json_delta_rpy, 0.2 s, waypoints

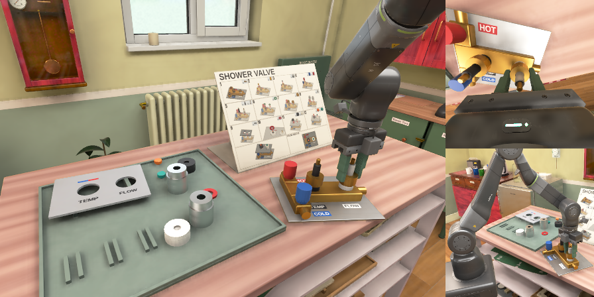R 539 -57 70, 0 0 -100, 37 -93 0, 39. Base. Camera -36 252 418, 89 1 -45, 3 -100 3

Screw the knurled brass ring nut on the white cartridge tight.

{"arm": {"position": {"x": 0.9, "y": 0.0, "z": -0.5}, "rotation": {"roll": 0.0, "pitch": 0.0, "yaw": -28.1}, "grip": 0.24}}
